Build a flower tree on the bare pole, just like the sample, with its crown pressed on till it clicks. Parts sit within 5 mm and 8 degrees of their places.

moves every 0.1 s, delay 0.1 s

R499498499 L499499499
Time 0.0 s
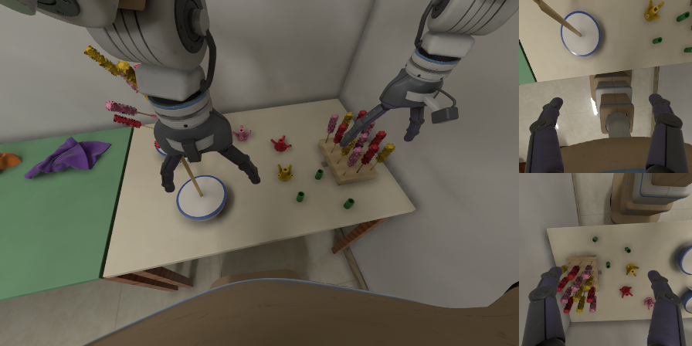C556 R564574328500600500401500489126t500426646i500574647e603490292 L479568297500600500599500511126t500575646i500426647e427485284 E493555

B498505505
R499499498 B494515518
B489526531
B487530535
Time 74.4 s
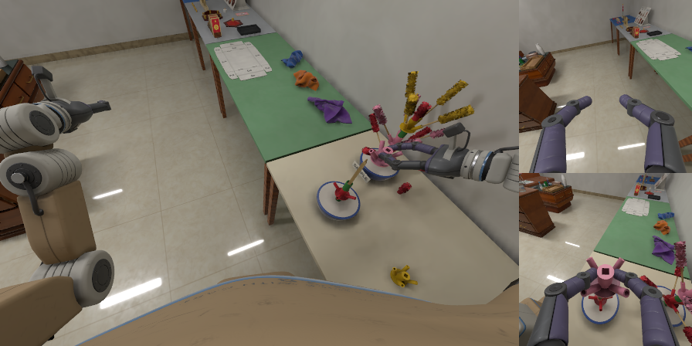C556 R583595337446553565576499565020t500481646i500518646e635560239 L389575361473544585596510525041t500529646i500472647e417595262 E493555

R492503503500498501500
R497500500
hold
hold
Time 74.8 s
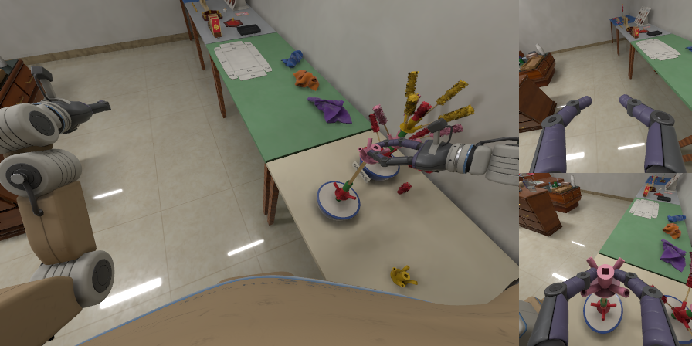C556 R578596340442553562573500569020t500481646i500518646e636558244 L390575360473544585596510525041t500529646i500472647e417595262 E493555

R500502499500501500500
R500507499
R499511499500501500500
R499514499
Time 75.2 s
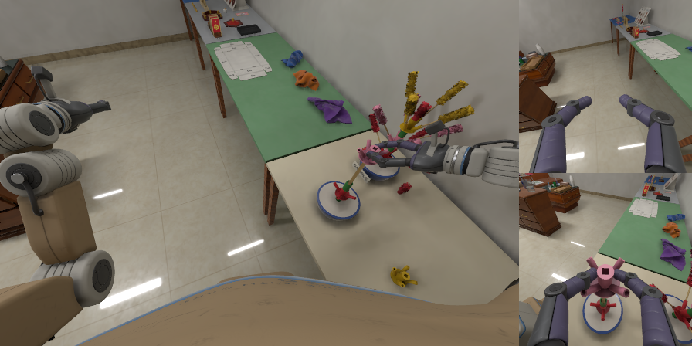C556 R579598340442553562574500568020t500481646i500518646e636559244 L390575361473544585596510525041t500529646i500472647e417595262 E493555

R499515498e498503501
R499515498
R499518498
R499523499
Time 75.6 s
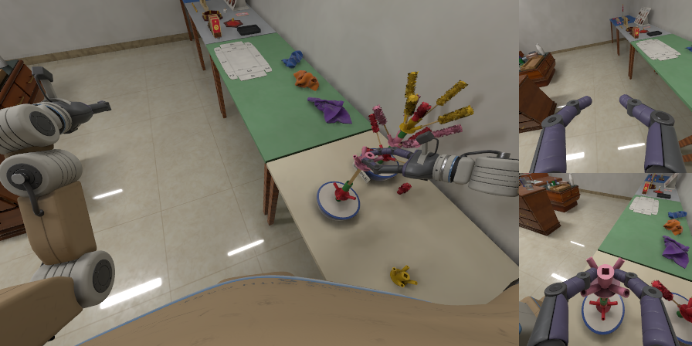C556 R578606340443553562574500568020t500481646i500518646e635562243 L390576361473544585596510525041t500529646i500472647e417595262 E493555

R499529499
R500535498
R500537498
R499536499
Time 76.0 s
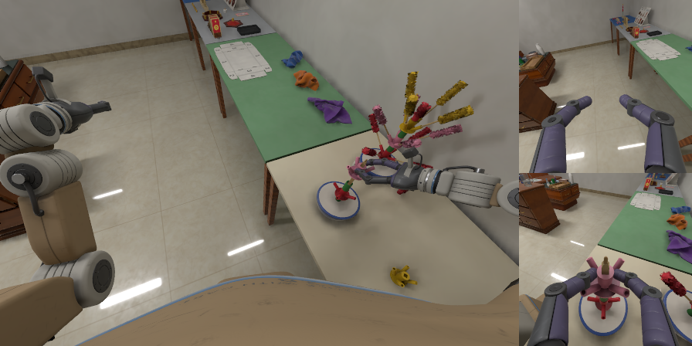C556 R579620340442553562574500568020t500481646i500518646e631568243 L390576361473544585596510525041t500529646i500472647e417595262 E493555

R499529499
R499522498t500506498i500491497
R499511498t500502499i500497499
R499504499t500499500i500501500
